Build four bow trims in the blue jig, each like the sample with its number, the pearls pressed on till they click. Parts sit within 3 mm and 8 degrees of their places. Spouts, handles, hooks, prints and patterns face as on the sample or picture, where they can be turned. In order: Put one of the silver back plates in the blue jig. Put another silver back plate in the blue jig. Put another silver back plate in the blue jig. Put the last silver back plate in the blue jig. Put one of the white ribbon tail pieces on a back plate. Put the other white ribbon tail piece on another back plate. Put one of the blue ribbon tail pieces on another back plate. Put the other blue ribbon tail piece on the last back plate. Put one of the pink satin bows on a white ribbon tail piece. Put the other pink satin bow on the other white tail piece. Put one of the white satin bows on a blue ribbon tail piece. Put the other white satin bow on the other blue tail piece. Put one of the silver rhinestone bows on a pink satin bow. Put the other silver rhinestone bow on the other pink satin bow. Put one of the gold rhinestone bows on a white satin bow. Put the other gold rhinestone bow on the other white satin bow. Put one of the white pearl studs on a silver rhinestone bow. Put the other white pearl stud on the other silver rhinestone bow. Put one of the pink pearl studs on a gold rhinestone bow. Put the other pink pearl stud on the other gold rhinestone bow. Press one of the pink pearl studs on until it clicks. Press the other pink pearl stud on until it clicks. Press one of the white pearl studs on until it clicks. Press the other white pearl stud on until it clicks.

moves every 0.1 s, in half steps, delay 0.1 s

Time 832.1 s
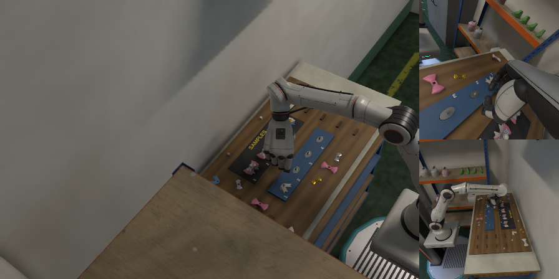C552 R534855494508600499480500402005t524548655i525586656m509562604r486557593l469556585e616782470

R514498608503532503500
R513498611503530503500
R512500609501530502500
R511500608503532500500
R511500608504530502500
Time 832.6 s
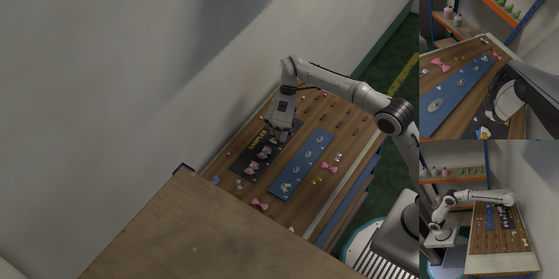C552 R537855524506600496452500412005t524548655i525586656m509561605r486557594l469556585e617788484

R512498609503530503500
R512500609503532503500
R511500610503532503500
R510500606501530502500
R510502590501526502500
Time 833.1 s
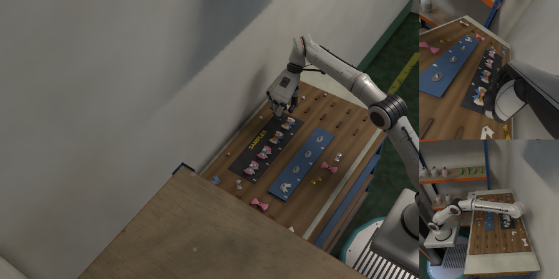C552 R539855553504600495428499430005t524548655i525586656m509561605r486557594l469556585e617799499

R508504579503522500500
R506504567503520500500
R503512551501516502500
R502518537501512502500
R499520530503508500500
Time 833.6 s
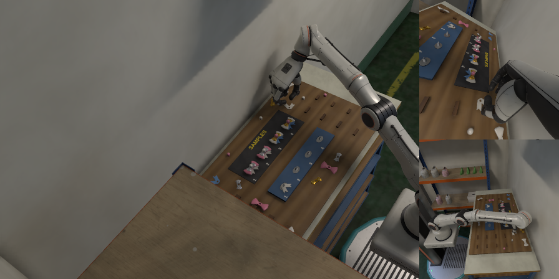C552 R541857572502600493416498445005t524548655i525586656m509561605r486557594l469556585e616818513

R502522527503508500500
R503526516e506498501
R501526504501502502500
R499518498
hold
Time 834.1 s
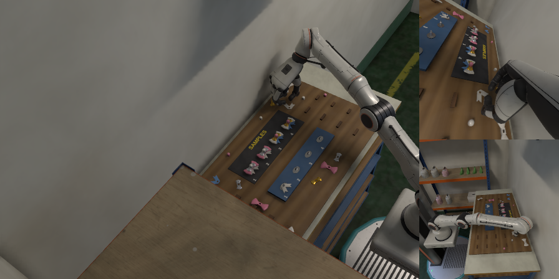C552 R541864577502600494414499450005t524548655i525586656m509561605r486557594l469556585e617823515

hold
hold
hold
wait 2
R502500496
hold
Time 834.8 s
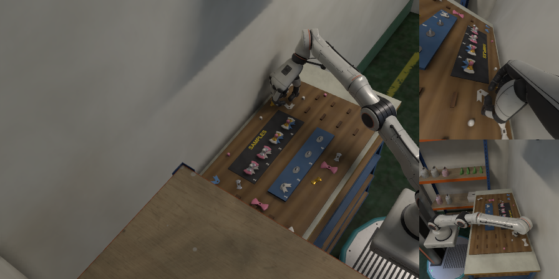C552 R541864577502600494414499449005t524548655i525586656m509561605r486557594l469556585e617821515

R500498497
hold
hold
R496506495499502498500
R492514494
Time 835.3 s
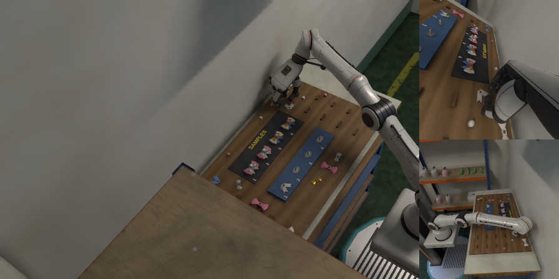C552 R541865577502600494414499449005t524548655i525586656m509561605r486557594l469556585e617820514

R493518495
R500512497
R502508499
R502506499
R502504499
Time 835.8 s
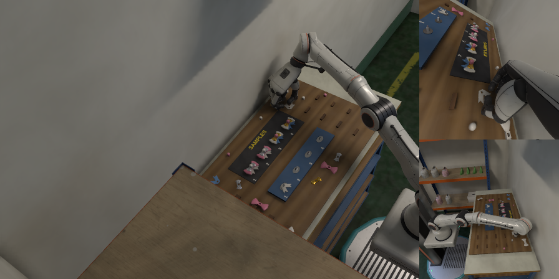C552 R540869576503600494413499450005t524548655i525586656m509561605r486557594l469556585e617820514

hold
hold
R504502499t500504500i500495500
R507500499
Rt500504500
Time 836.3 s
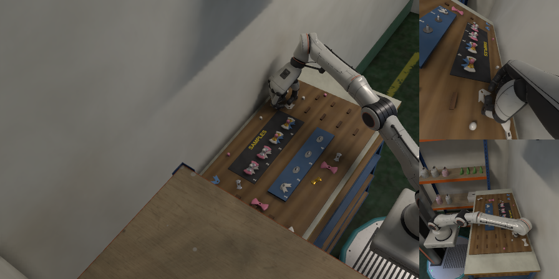C552 R540869576502600494413499450002t524549655i525585656m509561605r486557594l469556585e617819513

Rt500503500i500495500
Rt500503500
Rt500499500i500499500
R502502499t501501498i501498498m500500499r500500499l501500498
Rt501504497i501496497m500500496r500500496l501501496
Rt501505497i501495497m500499495
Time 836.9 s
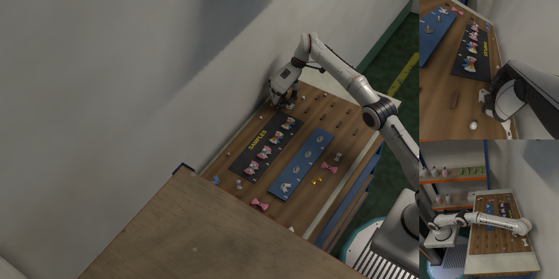C552 R540869576502600494413499450000t524551655i526582657m509561605r486557594l470556585e617818513

R502498499m500500495r500500496l501501496
R502492499m500500495r500500496l501501496
R502484499m500500495r500500496
R502474496m500500496r500501496l500501497
R502468496500502500500m500500496r500501496l500501497
